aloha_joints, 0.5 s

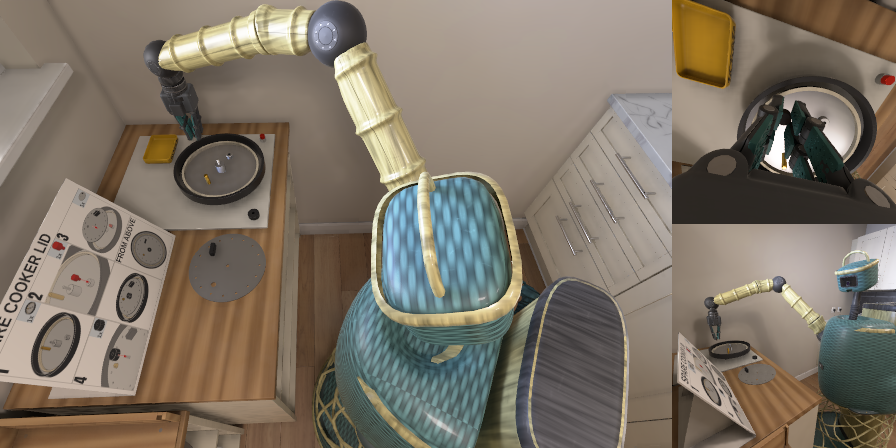R joints 139 19 16 76 -26 -70 72, 873 -308 937, -1 0 -100, -87 -49 1, 13. Torso joints 410. Base. Camera 117 228 1672, 24 -49 -84, -89 -46 1
[2.431, 0.326, 0.284, 1.318, -0.462, -1.213, 1.255, 0.12, 0.410, 0.000, 0.000, 0.000]

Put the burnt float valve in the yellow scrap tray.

[2.133, 0.192, 0.354, 0.782, -0.410, -1.412, 1.171, 0.00, 0.412, 0.000, 0.000, 0.000]
